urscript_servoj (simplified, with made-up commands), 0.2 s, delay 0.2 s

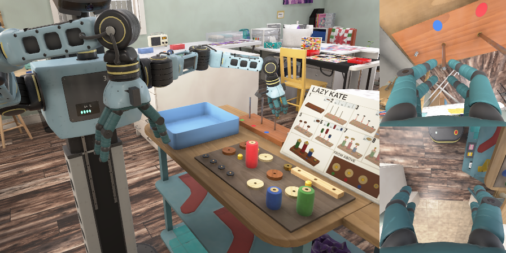R joints 120 13 -101 68 118 -97 -36, 508 -43 1154, 0 0 -100, 0 100 0, 112, tips 19 -66 131, 19 66 131, -19 66 131, -19 -66 131. L joints 87 122 -97 72 90 -66 -72, 144 790 937, 10 24 -96, -92 39 0, 19, tips 19 17 131, 19 -18 131, -19 -18 131, -19 18 131. Torso joints 704. Base. Camera 1049 -229 1408, -80 48 -37, 53 85 -5
right: servoj([2.0931, 0.2332, -1.7705, 1.1908, 2.0679, -1.6970, -0.6328])
right: rq_move(0)
right: set_thumb([0.019, -0.066, 0.131])
right: set_index([0.019, 0.066, 0.131])
right: set_middle([-0.019, 0.066, 0.131])
right: set_ring([-0.019, -0.066, 0.131])
left: servoj([1.5105, 2.1224, -1.6944, 1.2482, 1.5769, -1.1581, -1.2589])
left: rq_move(211)
left: set_thumb([0.019, 0.017, 0.131])
left: set_index([0.019, -0.018, 0.131])
left: set_middle([-0.019, -0.018, 0.131])
left: set_ring([-0.019, 0.018, 0.131])
set_torso([0.704])
set_base([0.000, 0.000, 0.0000])

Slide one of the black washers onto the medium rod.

right: servoj([2.0933, 0.2315, -1.7702, 1.1881, 2.0682, -1.6980, -0.6336])
left: servoj([1.3873, 2.1693, -1.4025, 1.3350, 1.5547, -1.3586, -1.1608])
left: rq_move(210)
left: set_middle([-0.019, -0.017, 0.131])
left: set_ring([-0.019, 0.017, 0.131])
set_base([0.000, 0.000, -0.0002])
